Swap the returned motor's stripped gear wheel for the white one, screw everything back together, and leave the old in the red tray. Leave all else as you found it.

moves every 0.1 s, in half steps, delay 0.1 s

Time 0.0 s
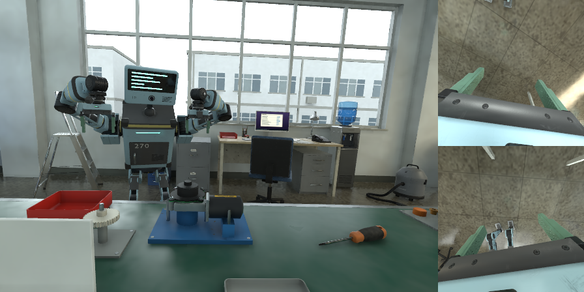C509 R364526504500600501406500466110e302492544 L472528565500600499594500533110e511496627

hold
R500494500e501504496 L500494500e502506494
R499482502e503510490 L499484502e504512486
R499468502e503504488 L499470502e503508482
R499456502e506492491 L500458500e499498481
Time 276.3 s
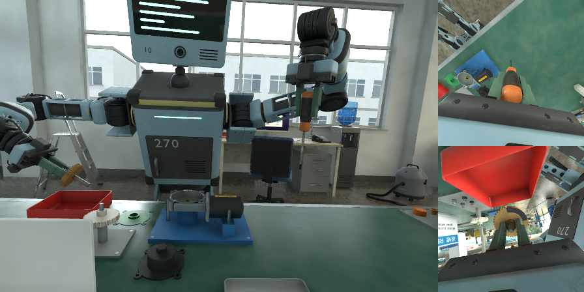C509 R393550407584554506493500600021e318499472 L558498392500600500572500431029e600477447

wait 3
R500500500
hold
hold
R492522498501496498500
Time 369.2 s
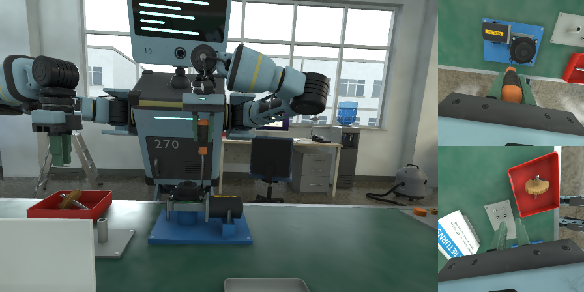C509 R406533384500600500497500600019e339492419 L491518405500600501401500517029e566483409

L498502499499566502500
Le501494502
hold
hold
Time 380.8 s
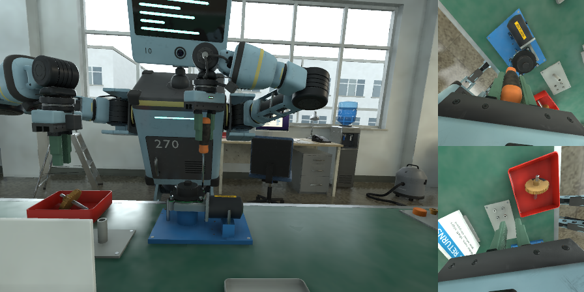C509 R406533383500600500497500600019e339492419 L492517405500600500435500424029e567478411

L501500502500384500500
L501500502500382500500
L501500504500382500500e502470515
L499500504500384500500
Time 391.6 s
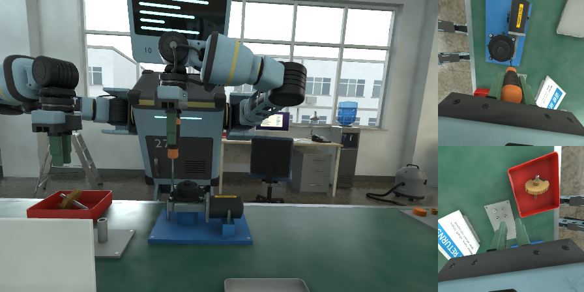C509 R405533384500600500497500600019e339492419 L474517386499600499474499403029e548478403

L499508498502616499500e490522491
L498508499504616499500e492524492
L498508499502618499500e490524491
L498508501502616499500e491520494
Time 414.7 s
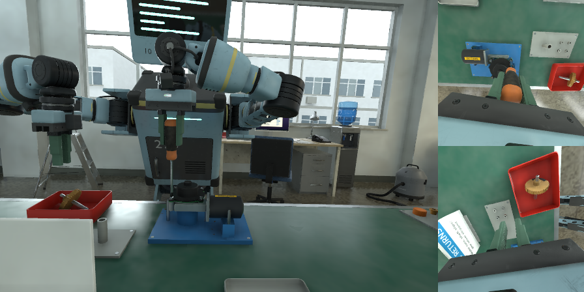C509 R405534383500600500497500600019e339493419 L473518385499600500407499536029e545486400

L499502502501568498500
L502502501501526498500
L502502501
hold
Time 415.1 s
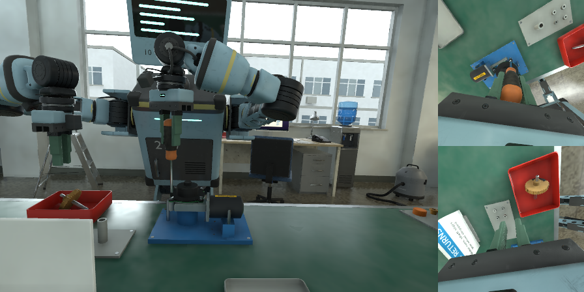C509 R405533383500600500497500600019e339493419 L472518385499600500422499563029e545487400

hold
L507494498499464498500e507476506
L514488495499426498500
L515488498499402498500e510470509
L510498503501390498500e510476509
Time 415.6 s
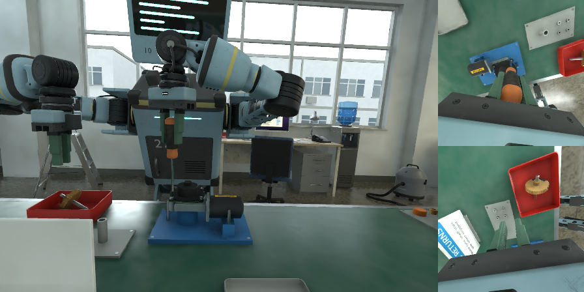C509 R406533383500600499497501600019e339492419 L474517384500600499408500540029e546484401

L505496505498384499500e510478509
L502498507498382499500
L502500507498382499500e510480509
L502500507500382500500
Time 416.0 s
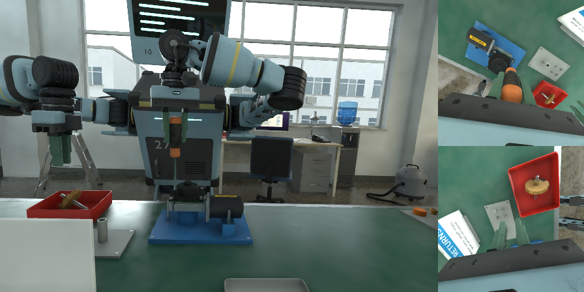C509 R405533383500600500497500600019e339493419 L475517386501600500415500447029e548478403

L500500506500384500500e508476510
L498500508498382499500
L496500507498382499500e501472511
L494500507500382500500e499468512
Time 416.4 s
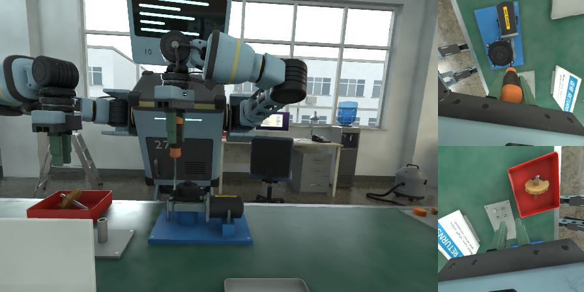C509 R406533383500600500497500600019e339493419 L475517387501600500476500403029e549474405

L495498505498384501500
L493500502498384499500
L494500500500382500500e493472511
L492500500499382502500
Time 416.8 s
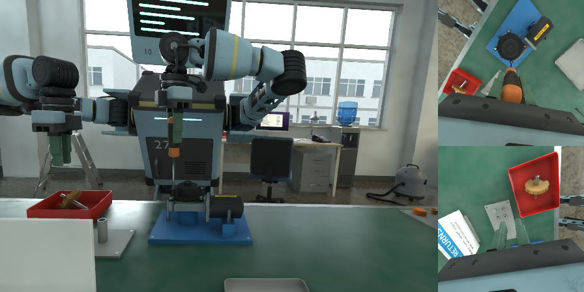C509 R406533383500600500497500600019e339493419 L474517388501600500560499420029e548468407

L492498498498382501500
L492500498498382499500e488470513
L493498496500382500500e487464517
L495500495499382502500e489466518
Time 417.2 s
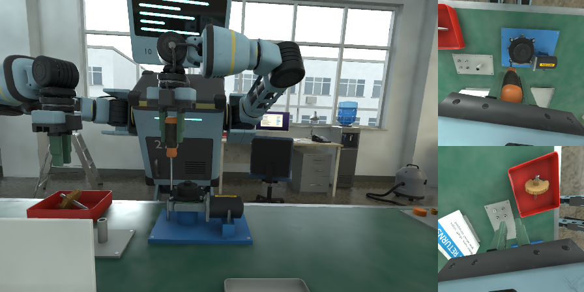C509 R406533383500600500497500600019e339493419 L473517388500600500600499496029e546462410

L498500493498384501500
L498500493498390499500
L499504496500424500500
L501508498500462500500
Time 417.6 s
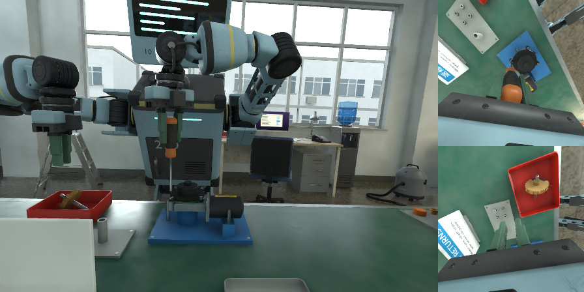C509 R406533383500600500497500600019e339493419 L472518387500600500568500573029e544455413

L502508499500486500500
hold
hold
hold
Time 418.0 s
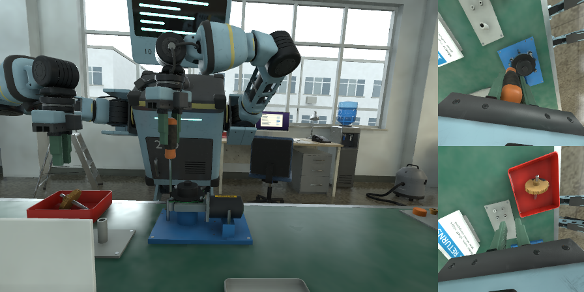C509 R405533384500600500497500600019e339493419 L472518386500600500554500584029e544455413

hold
L500498500e502508494
L500494500e502512492
L500494500e503508497
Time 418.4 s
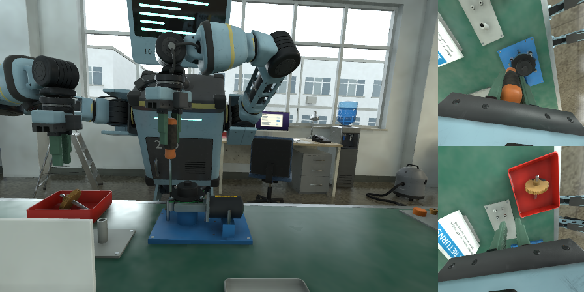C509 R405533384500600500497500600019e339493419 L472518387500600500554500584029e544455413

hold
hold
hold
L503500503
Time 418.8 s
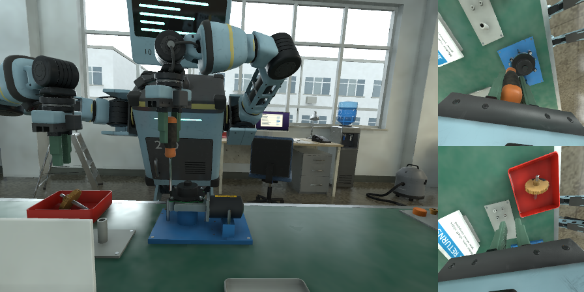C509 R405533383500600500497500600019e339493419 L472517387500600500554500584029e544456412

L505500505e507508496
Le508512494
hold
hold
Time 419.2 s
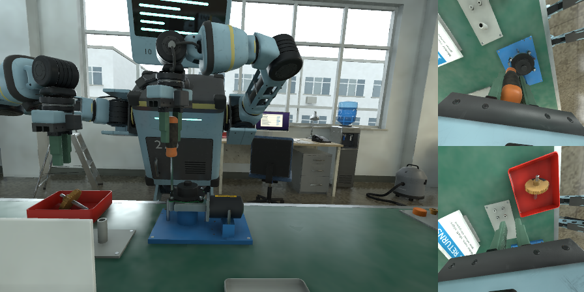C509 R406533383500600500497500600019e339493419 L472517387500600500554500584029e545458412

hold
L500500500
L500504500
L500510500
L500512500
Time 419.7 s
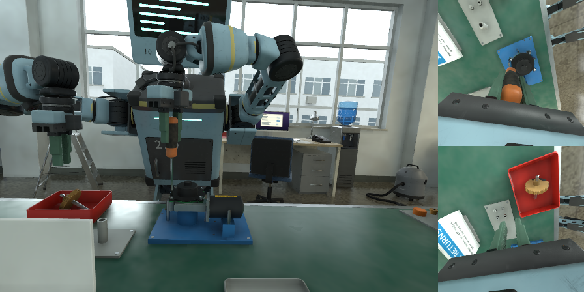C509 R406533383500600500497500600019e339493419 L472518387500600500554500584029e545458411

L500510500
L500500500
hold
hold
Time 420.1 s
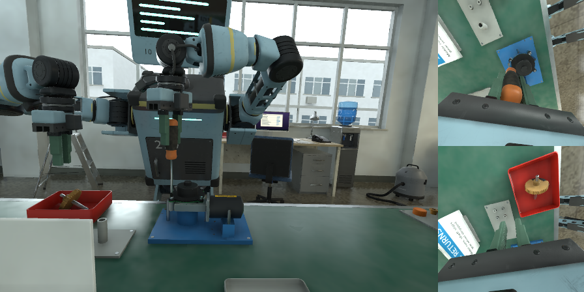C509 R406533384500600500497500600019e339493419 L472519387500600500554500584029e545459411

hold
hold
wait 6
L504502501500548500500
L505502503500596500500
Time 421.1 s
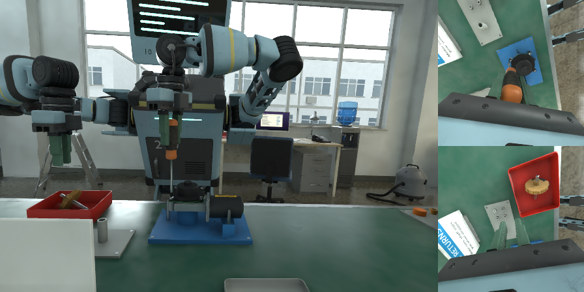C509 R405533383500600500497500600019e339493419 L472519387500600500558500582029e546460411

L507502504501614498500e510530486
L506502502501616498500e507524489
L506502500502616499500
L508502500503616497500
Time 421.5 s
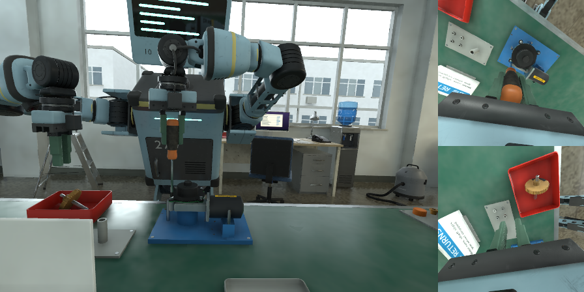C509 R405533383500600500497500600019e339493419 L473519388499600499600501510029e548467408

L508502500501616498500e503526488
L507502498501616498500e503524490
L507502498501616496500
L505502495501616496500e498522491
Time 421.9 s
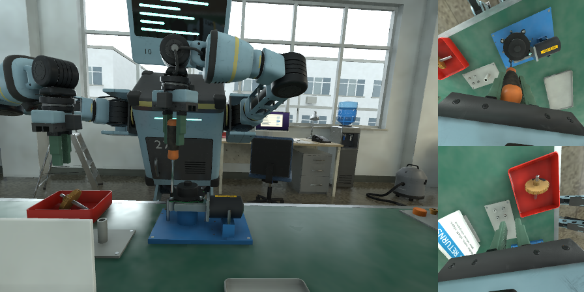C509 R405533384500600500497500600019e339493419 L474518387499600499571500430029e550473405

L505502495501616496500
L503502495501616496500
L502502494501616496500e492518492
L502502494501616496500
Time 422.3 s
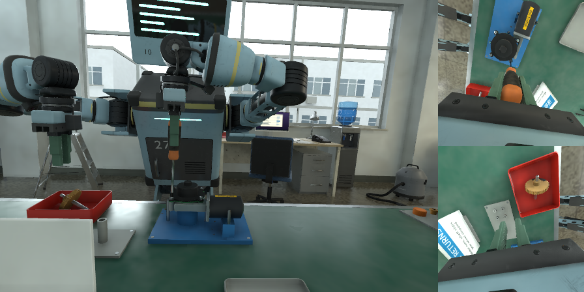C509 R405533383500600500497500600019e339493419 L475518386499600499503499400029e549477404

L501502496501616496500
L499502496501618496500e489516493
L499502498501616496500
L498502499501616498500
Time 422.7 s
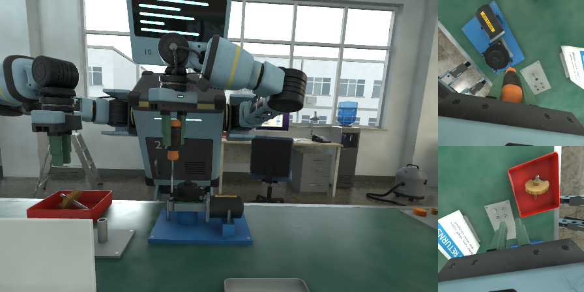C509 R405533383500600500497500600019e339493419 L474518385499600500425499434029e548481402

L498502499501618498500e489516493
L498502501501618496500
L498502501501616496500
L498502501501608496500e489512495
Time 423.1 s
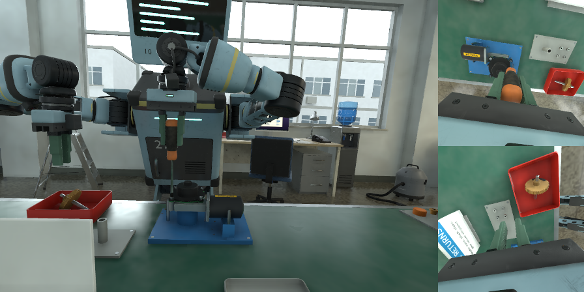C509 R405533383500600500497500600019e339492419 L473518385499600499401499515029e546485401

L499502502501568496500
L501502502501524496500
hold
hold
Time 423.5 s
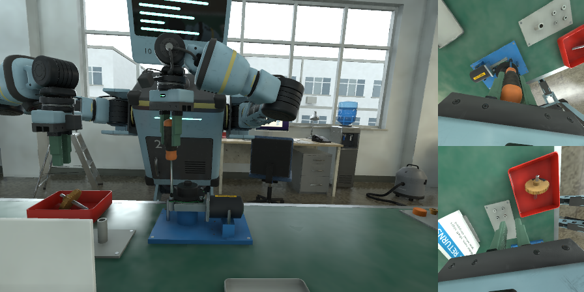C509 R405533383500600500497500600019e339492419 L472518385499600500422499562029e545487400

L504496499501464496500e502472507
L505488497501428496500
L507488498499402498500
L504492499497388497500
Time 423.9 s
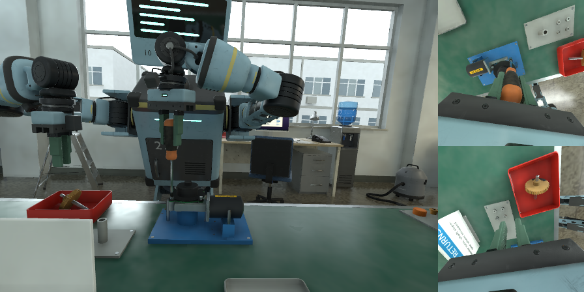C509 R406533383500600500497500600019e339493419 L473517385500600500405500532029e546483401

L506498502498382499500e510474509
L506500502500384500500
L506500502500382500500
L503502503500382500500e508480508
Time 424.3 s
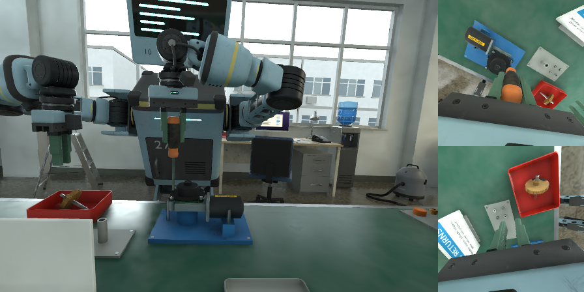C509 R406533383500600500497500600019e339493419 L474517385500600500410500457029e547479403

L503500505498382499500
L502498507498382499500
L502500507498382499500e503472511
L500498506498382499500
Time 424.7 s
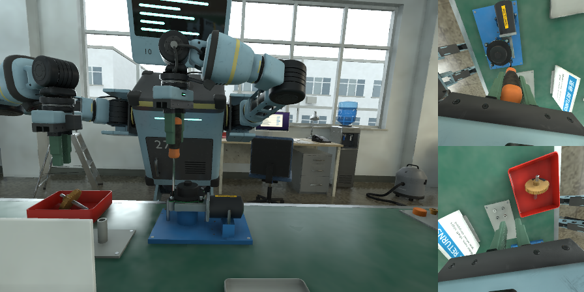C509 R405533383500600500497500600019e339493419 L475517386500600500476500403029e549475404

L498500506500384500500
L497500505499384502500e501476511
L497500505498382501500
L497498505498382499500e496470514
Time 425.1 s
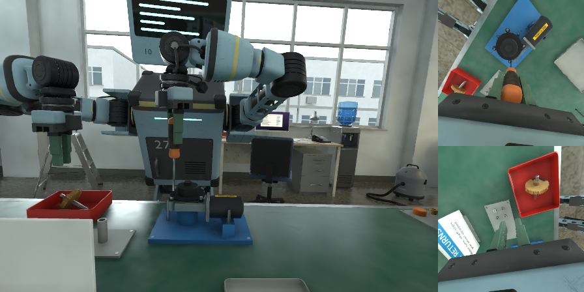C509 R405533383500600500497500600019e339493419 L475517387500600500568500427029e549468407

L493500502500382500500e492466514
L492500500499382502500
L494500500498382501500
L494500500500384500500e489466518
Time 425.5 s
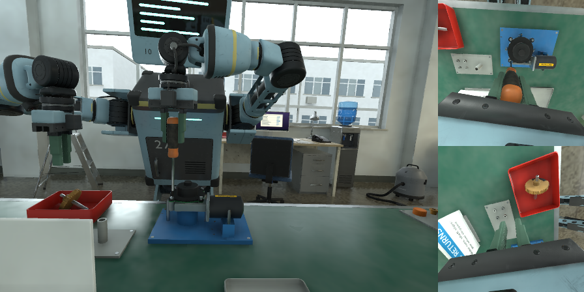C509 R405533383500600500497500600019e339493419 L473518388500600500600500507029e547461410

L494498498500384500500
L495498497498388499500
L497504497498424501500
L499510498499462502500
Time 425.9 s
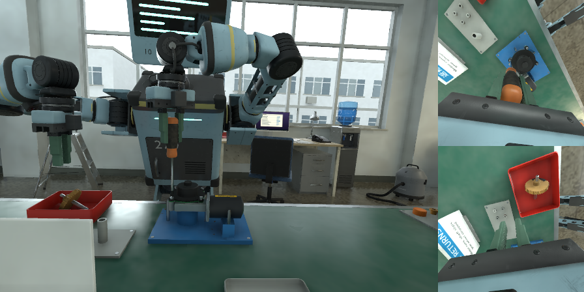C509 R405533383500600500497500600019e339493419 L472518388501600500562500578029e545455413

L502508499500486500500
hold
hold
L501502502501544498500e510540478
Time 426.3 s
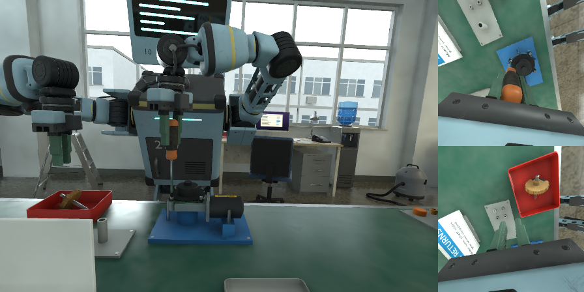C509 R405533383500600500497500600019e339493419 L472519387500600500554500584029e545455413

L505502503501590498500
L507502504502606499500
L508502502502608499500e510530486
L508502502501608498500e505524489
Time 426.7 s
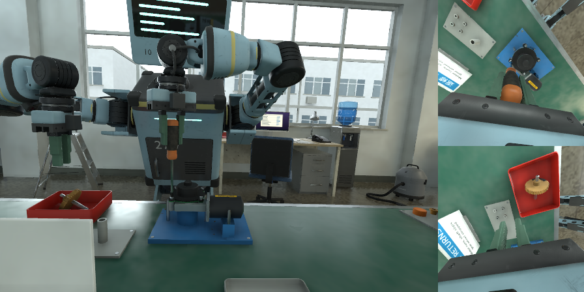C509 R405533383500600500497500600019e339493419 L473519388499600499593501537029e548465408

L508502500501606498500e505524489
L509502498503604497500e503522490
L507502498501602496500e500514494
L507502498501604496500
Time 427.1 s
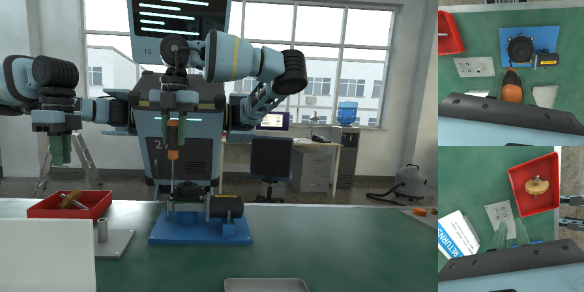C509 R405533383500600500497500600019e339493419 L474519388499600499595501468029e549469407

L507502496501604496500e498520491
L505502495501606496500
L505502495501606496500e496516493
L503502495501608496500
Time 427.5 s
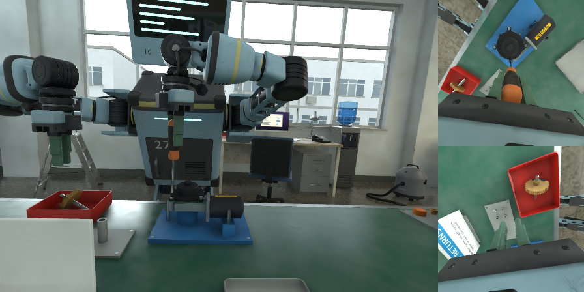C509 R405533383500600500497500600019e339493419 L475519387498600500544500410029e550474405

L503502495499606496500
L502502494499608496500e490518491
L500502494501608496500
L500502494501606496500e489514493
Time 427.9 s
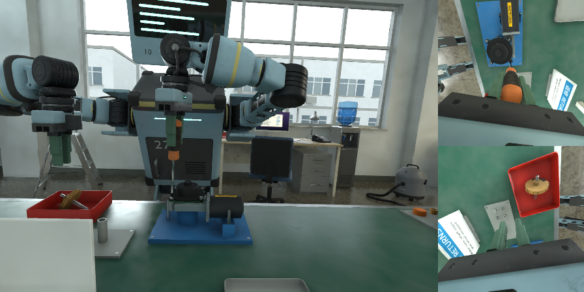C509 R405533383500600500497500600019e339493419 L475519385499600500456499410029e549479403

L499502496501606498500
L497502497499606498500e494500498
L496502499499608498500
L496502499501606498500e495486503
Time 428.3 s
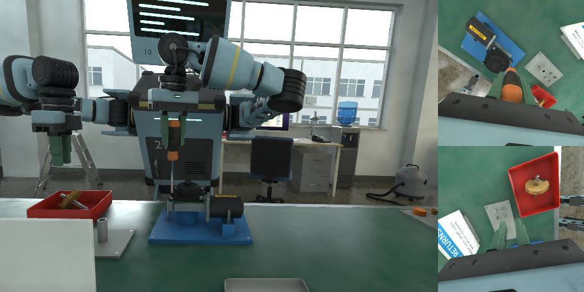C509 R405533383500600500497500600019e339493419 L474519385499600500408499460029e548481402

L496502499501606498500
L496502501501606498500e492500498
L495502503499606498500e493486502
L497502503501608498500e494492500
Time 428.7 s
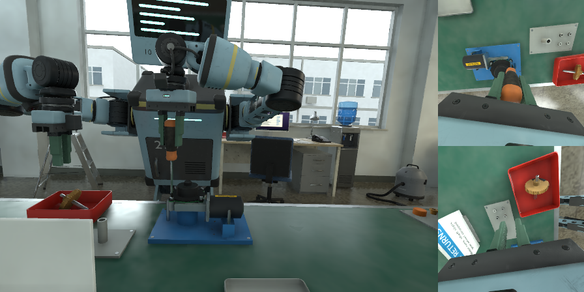C509 R405533383500600500497500600019e339493419 L473519385499600500407499537029e546480402

L499502504501604498500
L499502502501568498500
L502502501501528498500
L502502501e498492501
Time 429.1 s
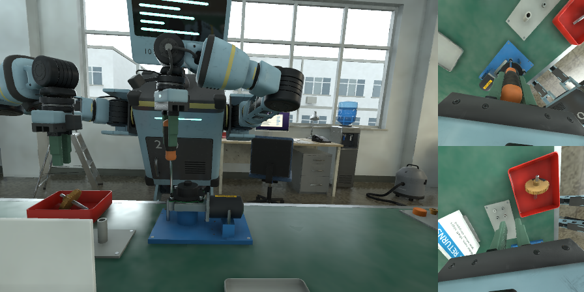C509 R405533383500600500497500600019e339493419 L472519385499600500451500587029e546481402

hold
hold
L503494497499466498500
L503488495499428498500
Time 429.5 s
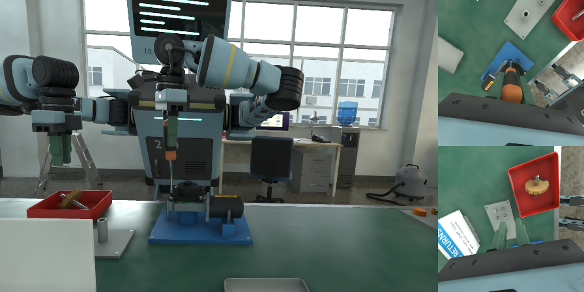C509 R405533383500600500497500600019e339493419 L472519386499600500453500588029e546480402

L505488495499402498500e500474508
L505494497498390499500e504474509
L505498497498384499500
L507498498500382500500e508476510
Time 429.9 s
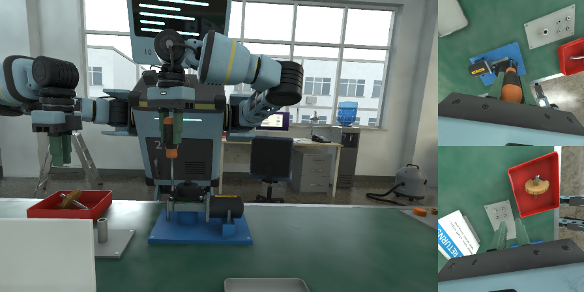C509 R405533383500600500497500600019e339493419 L473517385501600499408501540029e546476403

L506500500499384502500
L508498502498382501500e509474513
L507500504498382499500e507472514
L505500503500382500500e505472514
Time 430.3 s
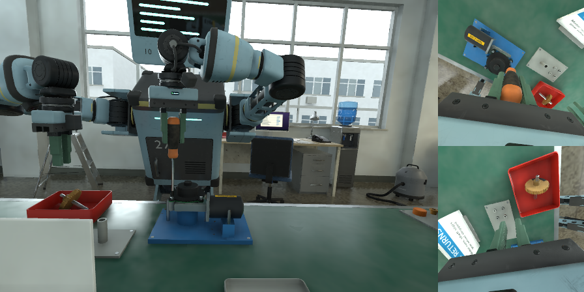C509 R406533383500600500497500600019e339493419 L475517385500600499417500445029e548469406

L503500505500384500500
L502498507500384500500e500470515
L502500507498382499500
L500500508498382499500e498470516
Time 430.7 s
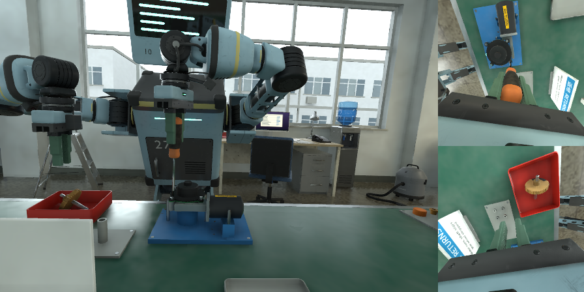C509 R406533383500600500497500600019e339493419 L475517386500600500478500402029e549465409

L498500508499382502500e495468517
L497498505499382502500e493466519
L495498505500382500500
L495500505500382500500e485466519
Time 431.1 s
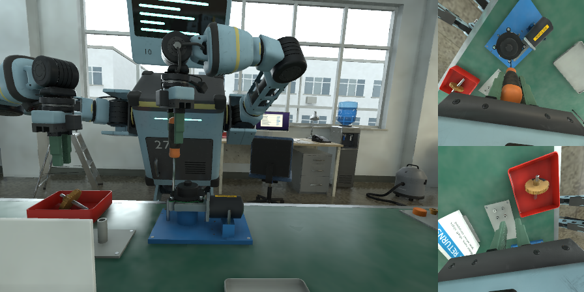C509 R406533383500600500497500600019e339493419 L475517387500600500562500422029e548458412

L493500502498382501500
L493498502498384501500e481462524
L494500500499384502500
L492500498499390502500e475466522
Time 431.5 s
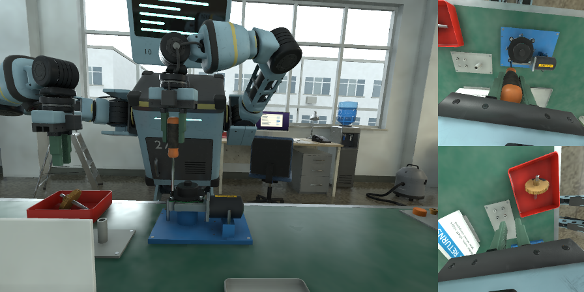C509 R406533383500600500497500600019e339493419 L474518388500600500600500499029e544450417

L494504498500424500500e482480512
L498508499500462500500
L500508500500486500500
hold
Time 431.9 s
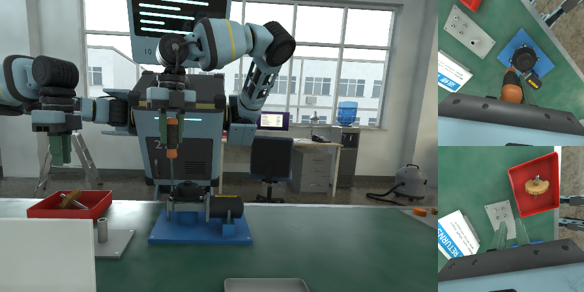C509 R405533383500600500497500600019e339493419 L473519388500600500584500555029e541446420

hold
L503504503501544498500e528550466
L507504504501588498500e545592441
L512504501502602499500e535578455
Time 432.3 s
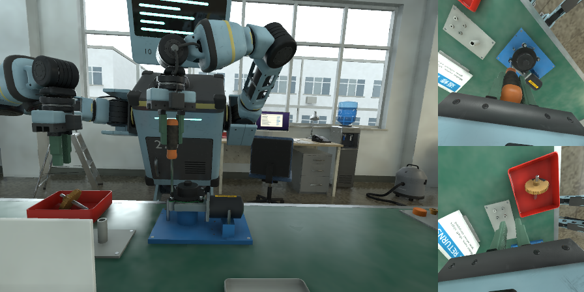C509 R405533384500600500497500600019e339493419 L472519388500600499590500544029e543450417

L513504497502600499500
L509504498501578496500
L506504500501550496500
L506504500501538496500
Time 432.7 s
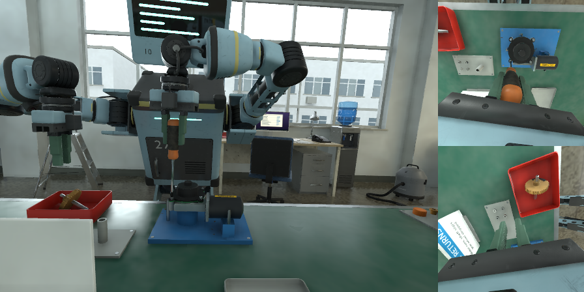C509 R405533384500600500497500600019e339493419 L474519388499600500596501473029e549463410

L506504500501536496500
L506504500501534496500
L507504498499540496500e497504497
L507504496500564494500
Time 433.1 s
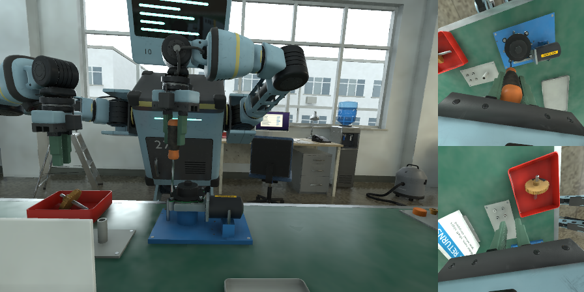C509 R405533383500600500497500600019e339493419 L474519388498600500588502452029e550466409

L508504494500590494500e496516491
L508504492500600494500e497522489
L508504492499600496500e496514493
L506504491499602496500e497510495
